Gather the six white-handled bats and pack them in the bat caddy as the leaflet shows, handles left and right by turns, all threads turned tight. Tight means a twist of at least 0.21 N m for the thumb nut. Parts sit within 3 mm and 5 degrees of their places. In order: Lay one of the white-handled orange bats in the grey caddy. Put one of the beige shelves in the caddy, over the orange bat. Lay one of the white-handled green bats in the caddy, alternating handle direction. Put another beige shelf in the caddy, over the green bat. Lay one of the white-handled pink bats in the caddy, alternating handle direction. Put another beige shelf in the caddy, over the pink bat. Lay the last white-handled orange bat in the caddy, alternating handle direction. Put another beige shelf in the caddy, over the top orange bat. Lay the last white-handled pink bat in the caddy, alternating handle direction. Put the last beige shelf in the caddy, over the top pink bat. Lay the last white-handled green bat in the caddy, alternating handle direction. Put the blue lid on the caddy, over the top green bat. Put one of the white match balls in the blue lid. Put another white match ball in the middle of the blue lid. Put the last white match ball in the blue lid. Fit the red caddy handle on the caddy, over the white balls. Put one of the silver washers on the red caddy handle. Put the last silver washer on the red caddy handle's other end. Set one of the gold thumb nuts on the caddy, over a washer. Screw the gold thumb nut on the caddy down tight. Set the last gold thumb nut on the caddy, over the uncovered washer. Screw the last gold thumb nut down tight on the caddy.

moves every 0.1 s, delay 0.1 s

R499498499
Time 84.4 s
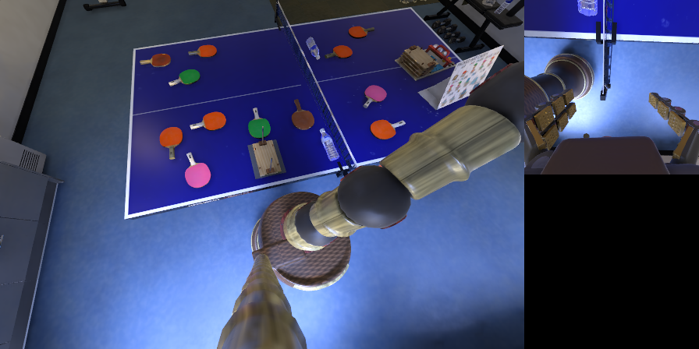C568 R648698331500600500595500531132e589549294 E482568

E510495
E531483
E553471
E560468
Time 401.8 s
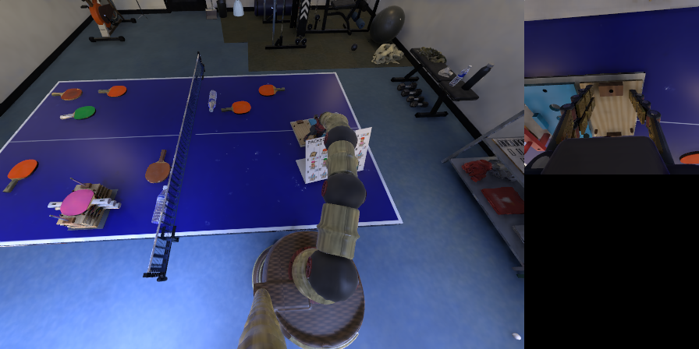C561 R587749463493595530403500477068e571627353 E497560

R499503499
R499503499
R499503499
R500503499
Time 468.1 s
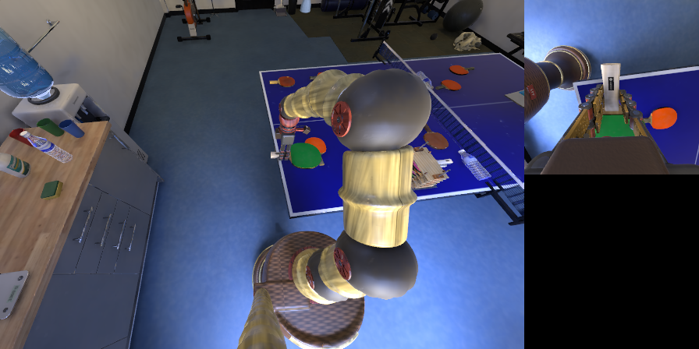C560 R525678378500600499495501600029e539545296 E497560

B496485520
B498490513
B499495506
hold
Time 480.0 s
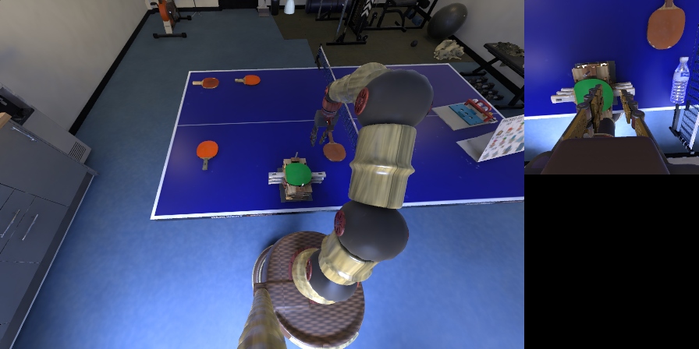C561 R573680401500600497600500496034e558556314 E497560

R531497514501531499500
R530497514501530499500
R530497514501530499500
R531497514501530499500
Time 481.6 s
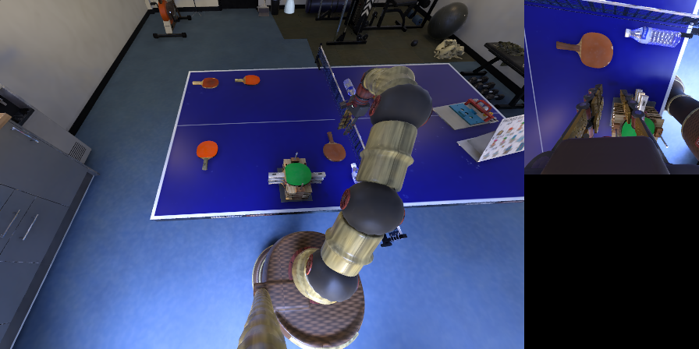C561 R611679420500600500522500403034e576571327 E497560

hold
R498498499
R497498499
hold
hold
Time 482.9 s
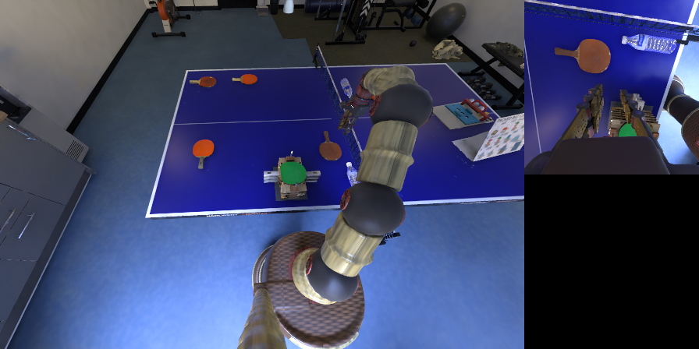C561 R611679420500600500522500403034e577570327 E497560

B483452501
B482449501
B481447501
B481447501
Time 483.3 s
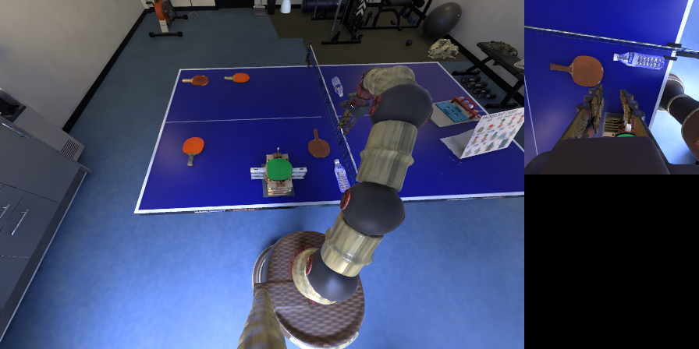C561 R610679420500600500522500403034e576570327 E497560

B482448501
B482450500
B483454500
B485459501
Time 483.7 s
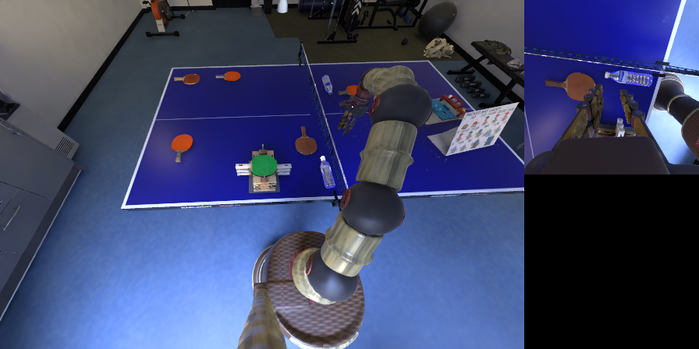C561 R610679420500600500522500403034e575570327 E497560

B488465501
R497498499 B490473500
B493481500
B496488500
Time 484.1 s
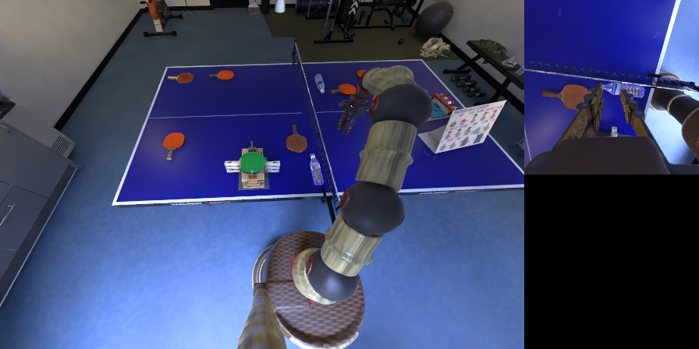C561 R609679420500600500523500403034e574571328 E497560

hold
B499497501
B499495502
B498491503
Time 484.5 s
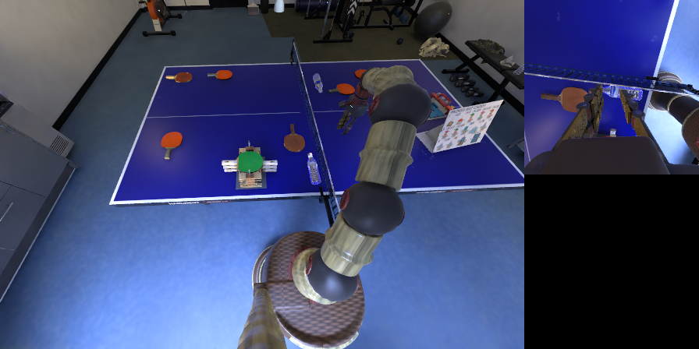C561 R609679420500600500523500403034e575570327 E497560

B497488503
B496484504
B495481505
B493478505
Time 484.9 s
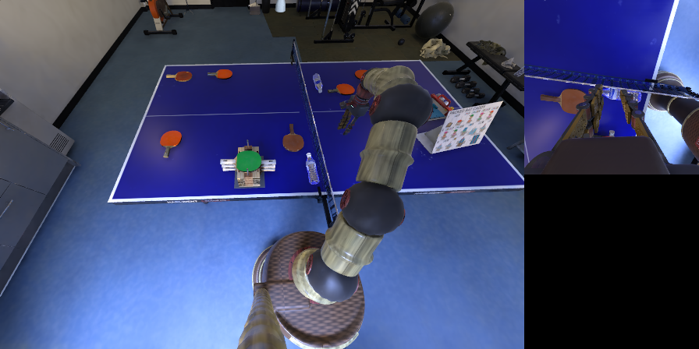C561 R610679420500600500522500403034e576570327 E497560

B492474506
B492471507
B492468508
B491465508
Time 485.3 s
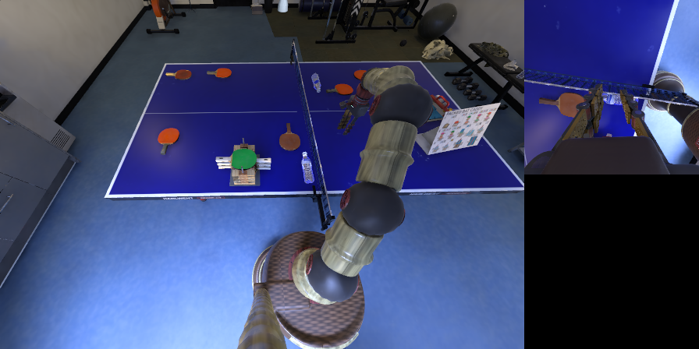C561 R610679420500600500522500403034e576570327 E497560

B490462509
B489459510
B488457511
B487455511
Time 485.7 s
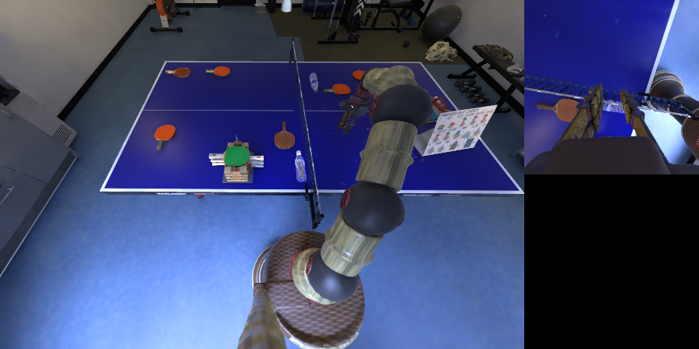C561 R610679420500600500523500403034e576570327 E497560

B487452511
B487450512
B486448512
B486446513
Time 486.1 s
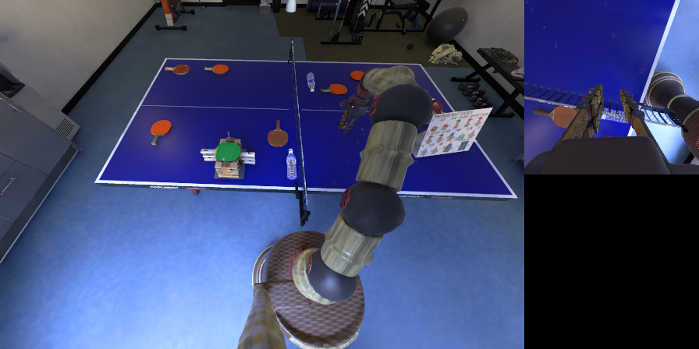C561 R610679420500600500523500403034e576570328 E497560

B485445513
B485444514
B485442514
B484441514
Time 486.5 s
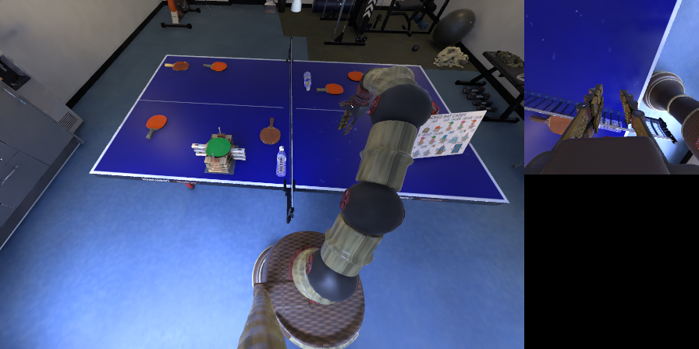C561 R610679420500600500523500403034e576570327 E497560

B484440514
B484439515
B484439515
B483439515
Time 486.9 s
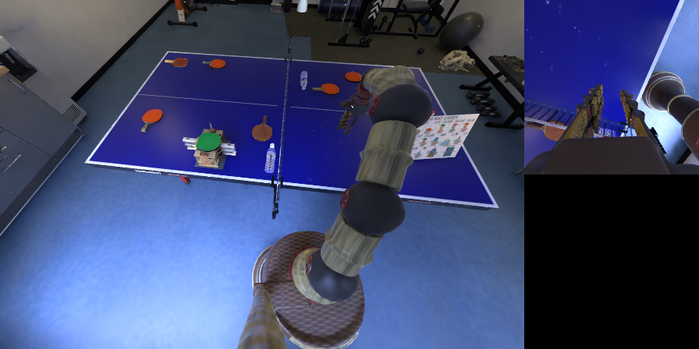C561 R610679420500600500523500403034e576570327 E497560

B483438515
B484438515
B484439514
B484439514
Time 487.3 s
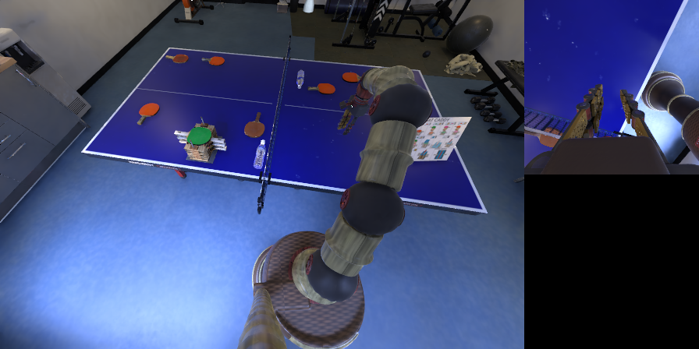C561 R610679420500600500523500403034e576570328 E497560

B484440515
B484441515
B484442514
B485443513
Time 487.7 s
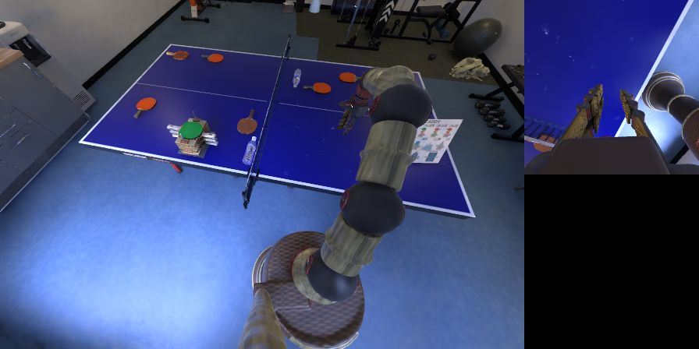C561 R610679420500600500523500403034e576570327 E497560

B485445513
B486446513
B486448513
B487450512
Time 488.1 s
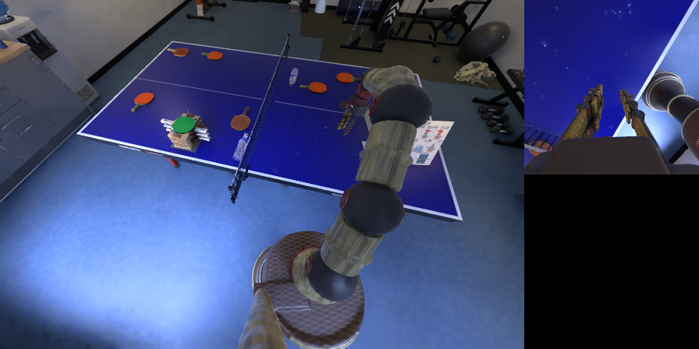C561 R610679420500600500523500403034e576571328 E497560

B487452511
B488454511
B488457511
B489460510
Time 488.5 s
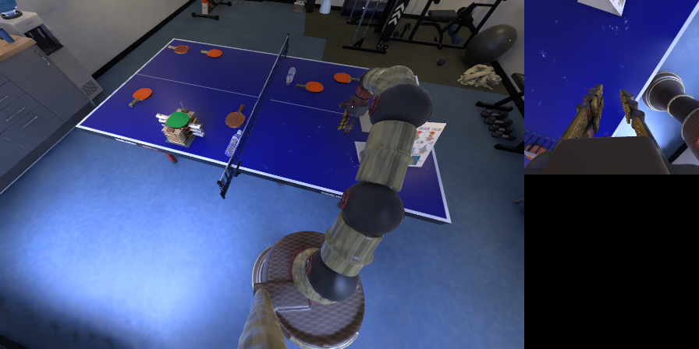C561 R610679420500600500523500403034e575570328 E497560

B490462509
B491465508
B491468508
B492471507
